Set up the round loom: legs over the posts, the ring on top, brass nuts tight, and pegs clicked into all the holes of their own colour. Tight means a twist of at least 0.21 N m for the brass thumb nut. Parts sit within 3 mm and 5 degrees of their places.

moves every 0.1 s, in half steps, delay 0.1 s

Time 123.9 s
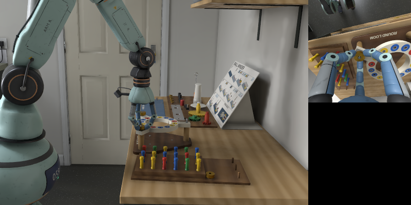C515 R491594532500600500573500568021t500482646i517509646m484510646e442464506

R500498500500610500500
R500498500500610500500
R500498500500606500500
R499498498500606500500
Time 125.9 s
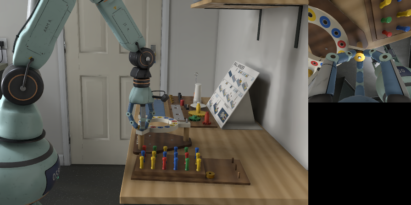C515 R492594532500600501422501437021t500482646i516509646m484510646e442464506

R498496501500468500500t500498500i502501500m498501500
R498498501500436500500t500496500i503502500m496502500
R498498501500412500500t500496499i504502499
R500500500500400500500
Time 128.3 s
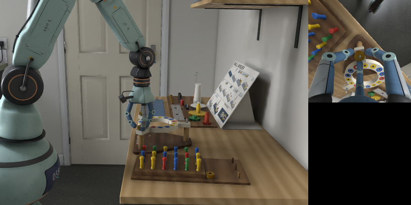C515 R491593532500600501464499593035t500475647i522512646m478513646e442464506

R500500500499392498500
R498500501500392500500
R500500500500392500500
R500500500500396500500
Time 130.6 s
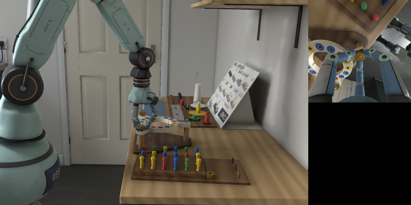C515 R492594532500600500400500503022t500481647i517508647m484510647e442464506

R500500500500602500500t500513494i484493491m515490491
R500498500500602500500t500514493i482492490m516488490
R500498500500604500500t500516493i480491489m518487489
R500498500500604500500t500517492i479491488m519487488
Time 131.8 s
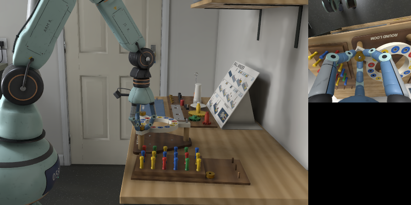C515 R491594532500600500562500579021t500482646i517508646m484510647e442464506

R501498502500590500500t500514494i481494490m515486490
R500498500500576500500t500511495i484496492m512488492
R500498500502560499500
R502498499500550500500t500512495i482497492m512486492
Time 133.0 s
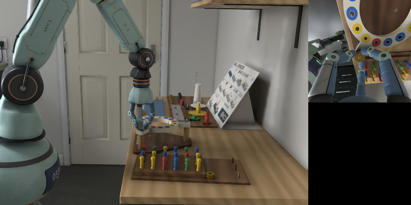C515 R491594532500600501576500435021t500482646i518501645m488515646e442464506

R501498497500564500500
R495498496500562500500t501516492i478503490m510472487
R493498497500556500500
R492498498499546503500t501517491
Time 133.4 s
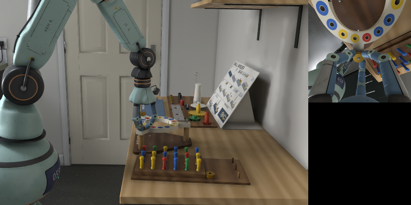C515 R493594532501600501540500408019t500482647i513507645m489516646e442464506

R492498498499528503500
hold
Rt501516492i480502491
hold
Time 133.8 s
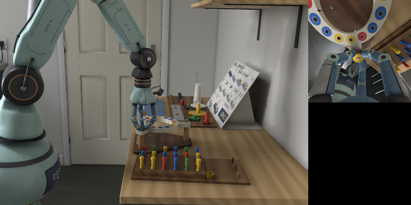C515 R493594532500600501524501403019t500482646i513506645m490517646e442464506

hold
Rt501509496i491499496m508487494
Rt500501500i499500500m501500500
R492496498t500498500i502502500m498501500
R494492499t500496500i502503500m495501500
R494474499t500491499i506507499m489502500
R501456497500492500500i507507500m489501501
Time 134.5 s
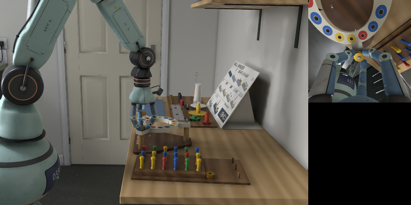C515 R492593532500600501524501403025t500479647i518507646m489519646e442464506

R516464485500464500500t500495500m490496501
R532480469500434500500i504503501
R541496461500418500500i501501501
R544502459500412500500m499498500
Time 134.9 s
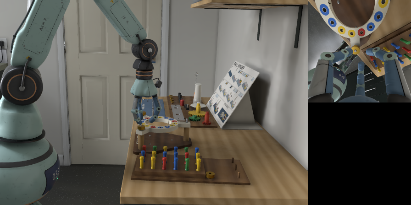C515 R495586529500600501548501412039t500472646i524513646m478516646e438462503

R543506460499412498500
R541506461499412498500
R542506462497412499500
R544506461498412501500
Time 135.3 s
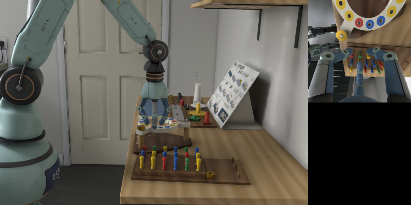C515 R504587520500600501592500460040t500472646i524514647m477514647e443464502

R543508460500410500500
R541508461500412500500
R541506461499412498500
R543506460499412498500
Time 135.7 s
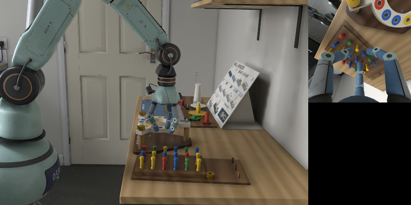C515 R514588511499600501597501526039t500472646i524514647m477514647e450468500

R541506461500414500500
R543506460500412500500
R544506461499412498500
R543506460499412498500
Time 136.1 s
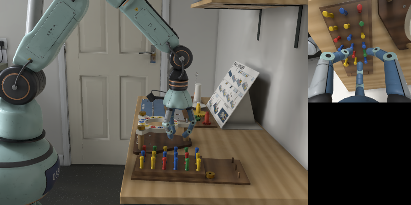C515 R523590502499600501560500580039t500472646i524514647m477514647e456472497

R543506460500412500500
R542506462500412500500
R542506462499412498500
R541506461499412498500
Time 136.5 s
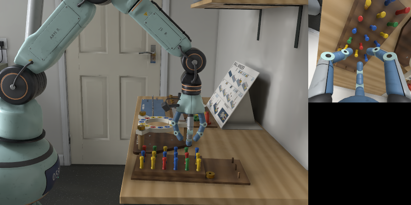C515 R532591493499600501498499600039t500472646i524514647m477514647e462477494

R542506458500412500500
R543508460500412500500
R543510460499412498500
R539514465499420498500
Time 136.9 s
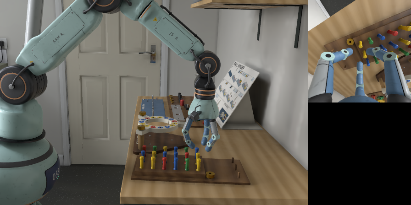C515 R542592484499600500436499577039t500472646i524514647m477514647e469483490

R527528475500444500500
R512538489500474500500
R503528498
R500510500501498497500
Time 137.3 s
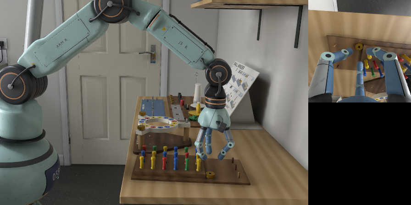C515 R548598479499600500410499544039t500472646i524514647m477514647e474490487

hold
hold
hold
hold
hold
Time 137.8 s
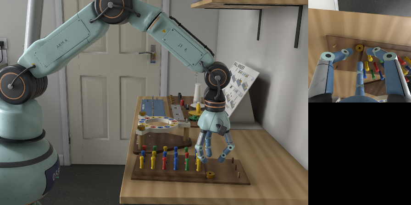C515 R548599479500600500410500543039t500472646i524514647m477514647e474490487

R500518500
R500536500
R503550501
R500554500
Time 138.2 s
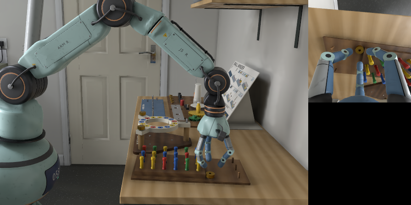C515 R548604479500600500410500543039t500472646i524514647m477514647e476492487

R500546500
R500530500
R500514500
hold
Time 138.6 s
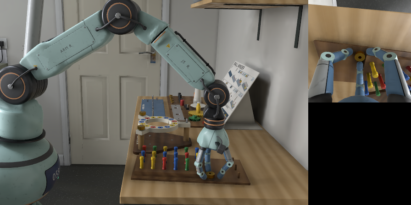C515 R548613479500600500410500543039t500472646i524514647m477514647e479497486

hold
R500502500t500505500i495497500m504497500
hold
Rt500505500m504497500
Rt500505500i495497500m504497500
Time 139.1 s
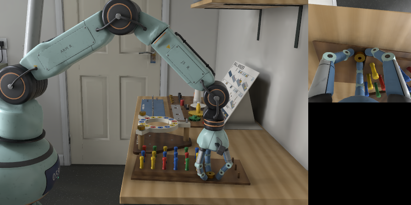C515 R548614479500600500410500543032t500476646i520512647m479512647e480497486

Rt500505500i495497500m504497500
Rt500505500i499500500m504497500
Rt500505500m501500500
Rt500502499i494497498m504498498
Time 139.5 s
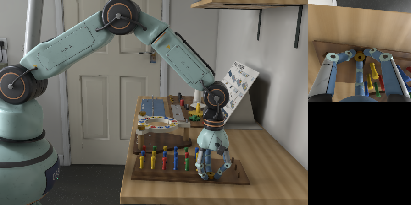C515 R548614478500600500410500543025t500481647i519510647m482510647e480497486

Rt500506497i487493495m510494495
R500498500t500508496i484491493m513491493
R500478500i486493493m512493494
R499452506t500509496m513494494
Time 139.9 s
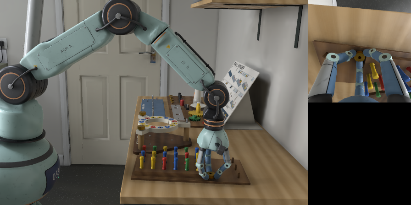C515 R548613478500600500410500543022t500482646i516509647m482509646e480497486

R494428521498496501500i488494494
R493418540498490501500
R489434570500484500500t500510495i487493493m515493493
R484460592501480502500t500511495i485492492m516492492
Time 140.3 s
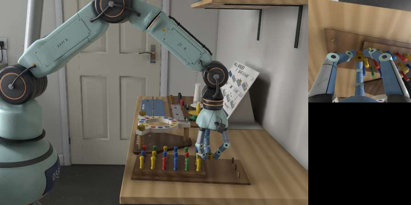C515 R547598485500600500408501539022t500482646i516509647m482509646e474489489

R483474605501478502500t500512494i484491491m517491491
R483480605500478500500
R483480605500476500500
R482478608501476502500m518491491
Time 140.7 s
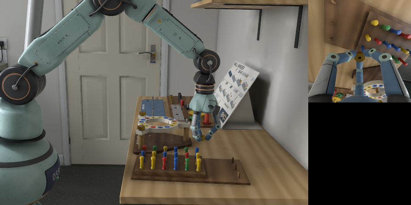C515 R544593505500600500403500525021t500483646i516509646m483510646e470484498

R483480605501478502500t500507497i489495495m513494494
R483482605502478499500t500508496i488494494m514493493
R482482603502478499500t500507497m513494494
R482480603501478502500
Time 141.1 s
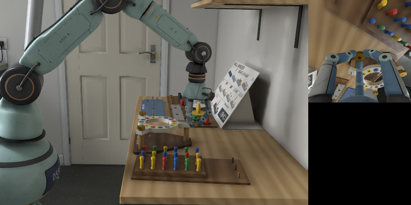C515 R539588531500600500400500505022t500482646i516509647m483510646e467482508

R483480605501478502500
R485486596500478500500
R489506567500484500500t500509496m514493493
R494522535t500510495i486493493m515492492
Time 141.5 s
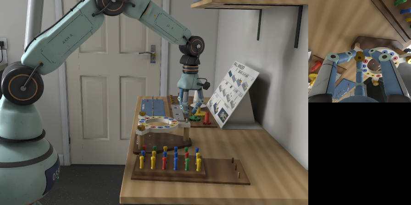C515 R536584553500600499401500488022t500482646i516509647m483510646e465484517

R499520513503498501500i485493492m516492492
hold
Rt500508496i488494494m514493493
Rt500507497m513494494
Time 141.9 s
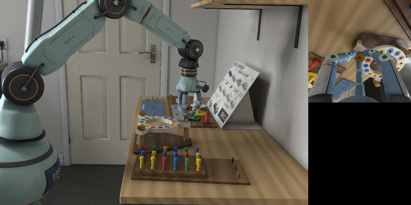C515 R536587555500600500401500487021t500482646i516509646m483510646e467486520

hold
Ri489495495
hold
hold
R501506502
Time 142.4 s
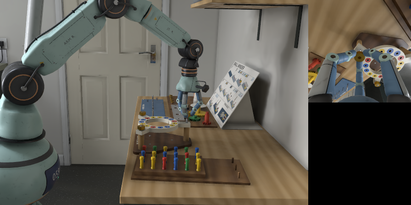C515 R536587555500600500401500487022t500482646i516509647m483510646e467486520

R501514502501500502500
R501518502
R500518500
R500516500
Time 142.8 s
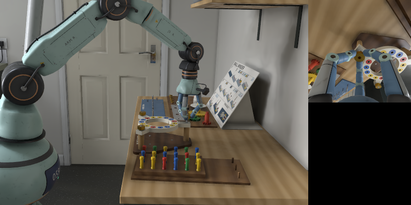C515 R536590556499600501401499487022t500482646i516509647m483510646e468487520

R500514500
R500510500
hold
Rt500509496i487493493m515493492
Rt500510495i485493492m516492491
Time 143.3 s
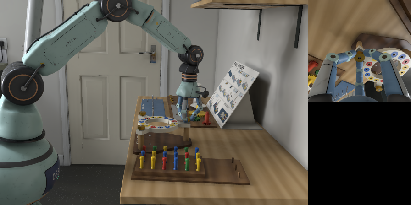C515 R536593556499600501401499487022t500482646i516509647m483510646e469488520

R500502500500504500500t500512495i484492492m518491491
R500502500500530500500
R500502500500562500500i484492492m517491491
R500502500500586500500m517490491
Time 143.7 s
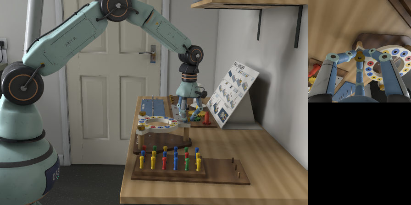C515 R536593555499600501400499502021t500483646i516508646m483510646e469488520

R498502501500600500500
R498502501500606500500
R498502501500608500500
R498502501500604500500
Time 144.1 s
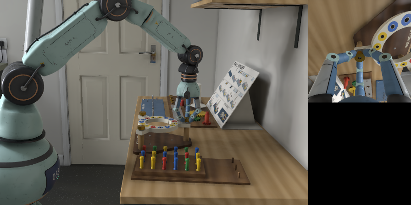C515 R536593555500600501428499570021t500483646i517508646m483510646e468488520

R499502503500606500500i483493492
R499502503502606499500
R501502502502606499500
R501502502500604500500
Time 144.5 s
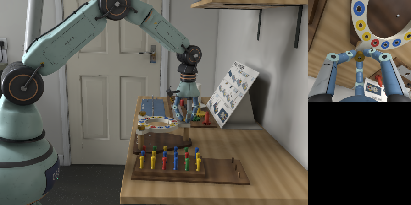C515 R535593556501600501500499600021t500482646i517508646m483510646e468487520

R502502503500606500500
R502502503500604500500
R501502502500606500500
R503502501500606500500
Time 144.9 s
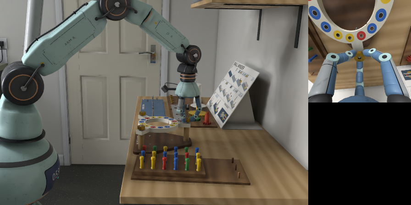C515 R535593556501600500571499570021t500482646i516508646m483510646e468487521

R504502502502606499500
R503502501502606499500i483494492
R503502501500606500500
R503502501500606500500
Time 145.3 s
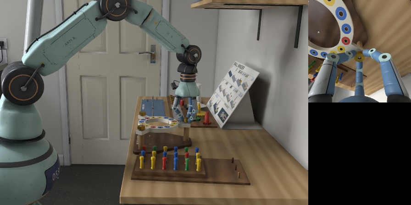C515 R536593556501600499600499498021t500482646i516508646m483509646e468487521

R504502499500606500500
R504502499500606500500
R503500498499604498500
R502500499499606498500
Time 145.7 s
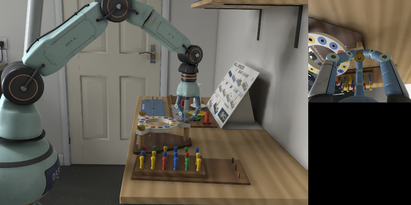C515 R536593556500600499568499427021t500482646i516509646m482509646e469488521

R502502499500606500500
R503502498500606500500
R501500497500606500500
R501500497499606498500
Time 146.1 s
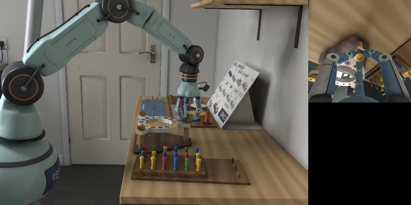C515 R536593556499600499494499400021t500482646i516509646m482509646e469489521

R501502497499602498500
R499500498500590500500
R499500498500574500500
R500502500500544500500
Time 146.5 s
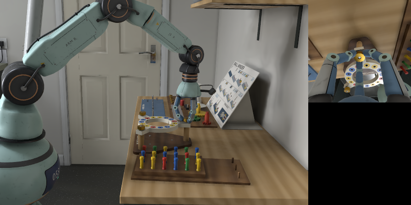C515 R536593556498600500430499429021t500482646i516509646m482509646e469489521

R500500500t499508496i490496495m513494494
R500500500500502500500t499508496
Rt499508496m514493493
Rt499506497i492497496m511495495
Rt500502499i497499499m504498498
Rt500499500i501500500m499500500
R500498500502494499500t500497500i502501500m497501500
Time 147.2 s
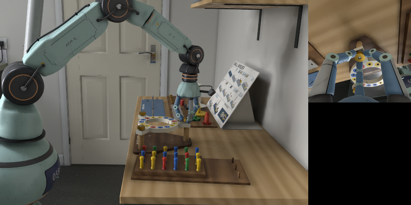C515 R536593556499600500421499438022t500482646i517509647m482510647e469489521

R498498501501484497500t500495500i504502500m496502500
R498498501501462497500t500494500i506503500m495503500
R500498500500436500500i504503500m498502500
R500500500500414500500
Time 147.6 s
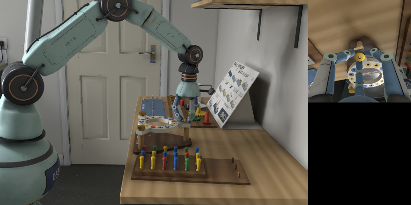C515 R536592556500600501431500427031t500477646i520511647m478511647e468488521

R500500500500400500500
R500500500500396500500
R500500500500394500500
R500500500502392499500
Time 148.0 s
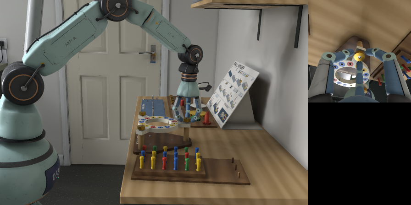C515 R536592556500600500486500401036t500475646i522513647m477513647e468488521

R500500500502392499500
R500500500500392500500
R500500500500394500500
R500500500500396500500
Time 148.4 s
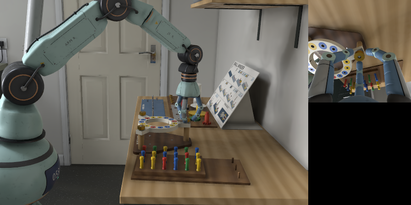C515 R536592556500600501570501429036t500475646i522513647m477513647e468488520

R500500500500394500500
R500500500500394500500
R500500500500394500500
R500500500500394500500
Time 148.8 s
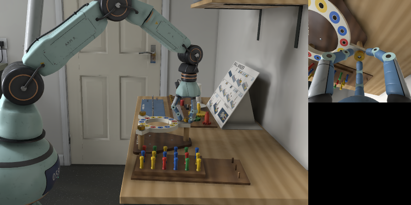C515 R536592556500600501600500491036t500475646i522513647m477513647e468488520

R500500500500392500500
R500500500500392500500
R500500500500394500500
R500500500500392500500
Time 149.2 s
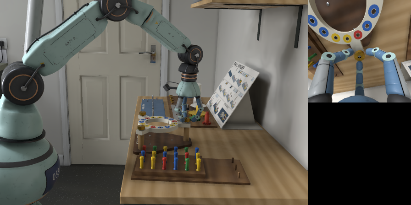C515 R536592556500600501568500573036t500475646i522513647m477513647e468488520

R500500500500392500500
R500500500500394500500
R500500500500394500500
R500500500502394499500
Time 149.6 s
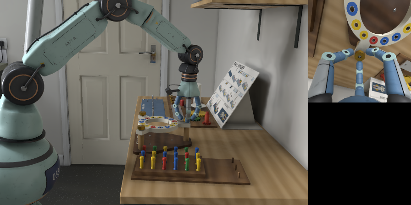C515 R536592556499600501494499600036t500475646i522513647m477513647e468488521

R500500500502394499500
R500500500500394500500
R500500500499394498500
R500500500499392498500
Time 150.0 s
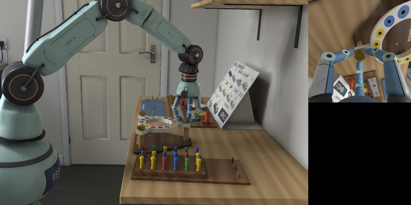C515 R536592556499600501424499565036t500475646i522513647m477513647e468488520

R500500500500396500500
R500500500500406500500
R500500500500424500500
R500500500500456500500
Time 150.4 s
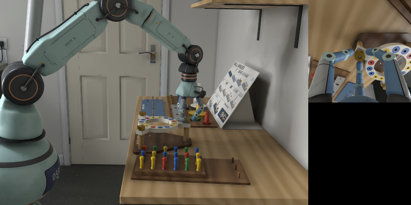C515 R536592556500600500400500494036t500475646i522513647m477513647e468488521

R500500500500484500500
hold
hold
hold
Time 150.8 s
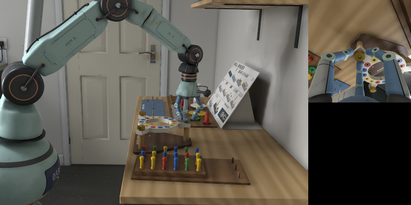C515 R536592556500600500404500473036t500475646i522513647m477513647e468488521

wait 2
R500502500t500504501i496497500m505498500
R500504500
Rt500504500i496497500m505498500
Rt500506500i495497500m505497500
Rt500506500i495498500m505497500
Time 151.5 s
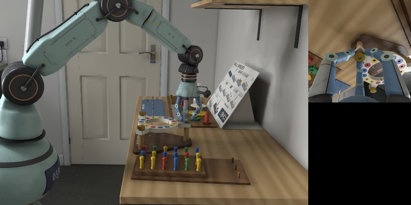C515 R536593556500600500404500474028t500478647i519511647m481511647e468488521

R500500500502506499500i495498500m500499500
R500500500502532499500t500503498i495497497m505497497
R500502500500562500500t500508495i489494493m512493493
R500502500498586501500t500509495i488493493m514492493
